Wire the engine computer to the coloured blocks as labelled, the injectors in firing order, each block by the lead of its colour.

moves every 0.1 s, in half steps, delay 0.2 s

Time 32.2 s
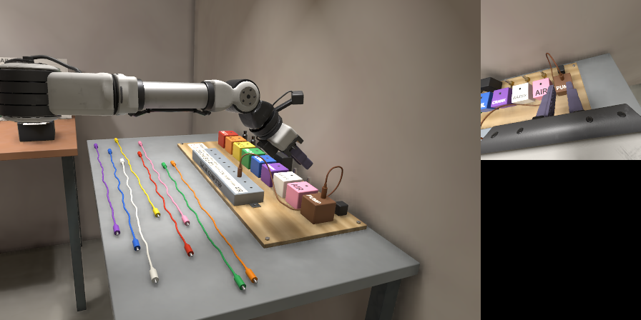C519 R539563451568569524535499406022e417522399

R437468544491520534500
R438482555493522535500
R437488557493522535500
R438492559494522532500
R438496559494522532500e522490552
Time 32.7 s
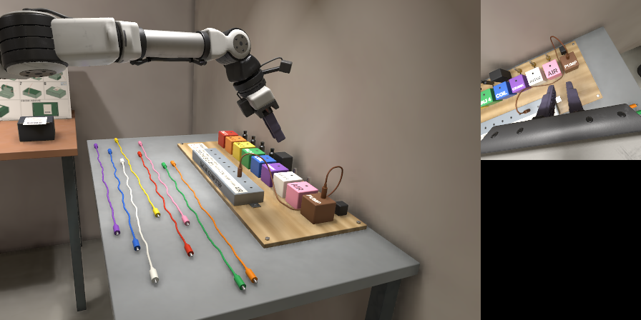C519 R523555462548587509517500401022e419506408

R441500560497524533500e525500552
R442504562499524532500e524500555
R442502562500524531500
R440504563500524531500
R442506562502526530500
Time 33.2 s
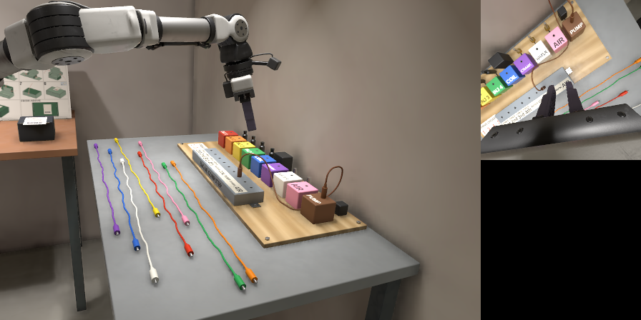C519 R507555478523597499496500400022e424504422

R443508563504526529500
R442508562506528529500
R443508563508528528500
R445510563508528528500
R443510563509528527500
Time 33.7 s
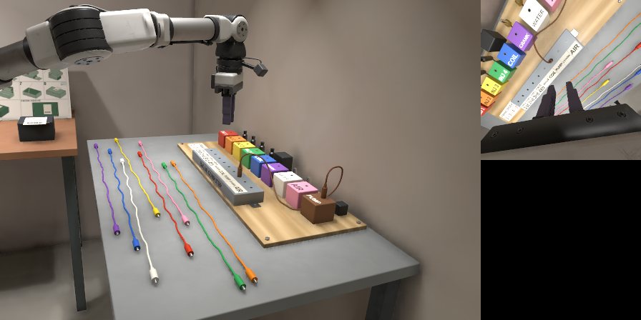C519 R491556496495600502470501405022e428506433

R443512563511528526500
R445514563512530523500
R445516563512530523500
R445518563514530522500
R446522562515530519500
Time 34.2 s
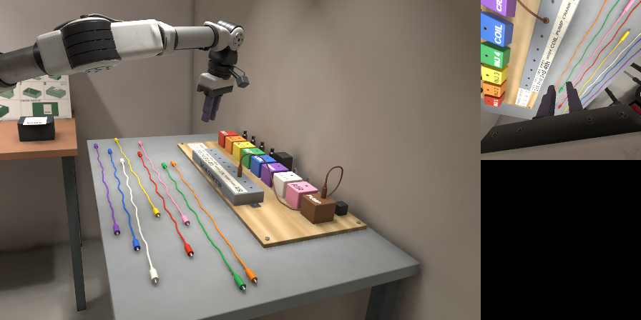C519 R478560511478596514448501415022e430510436

R447524559515532519500
R449528558516532519500
R451530557517532516500
R450536555516532514500
R452540552518532513500
